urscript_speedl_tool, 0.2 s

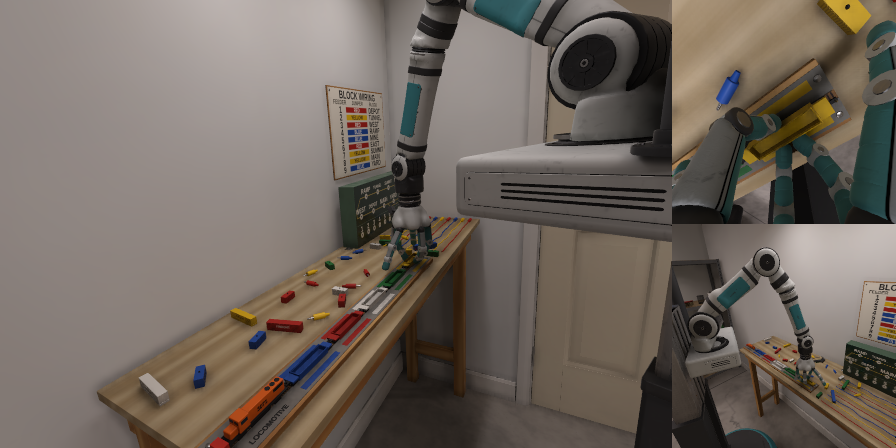R 185 336 906, 1 100 2, 84 0 -54, 20, tips 0 -19 147, 103 -34 137, 10 14 147, -11 15 147, -103 -34 137. Base. Camera 370, -2 24 97, 100 9 0

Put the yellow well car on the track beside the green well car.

speedl(in_tool([0.000, 0.001, 0.012, 0.00, 0.00, 0.00]), a=5)
rq_move(247)
set_thumb([0.000, 0.000, 0.000])
set_index([0.000, 0.000, 0.000])
set_middle([0.000, 0.000, 0.000])
set_ring([0.000, 0.000, 0.000])
set_little([0.000, 0.000, 0.000])
set_base([0.000, 0.000, 0.00])
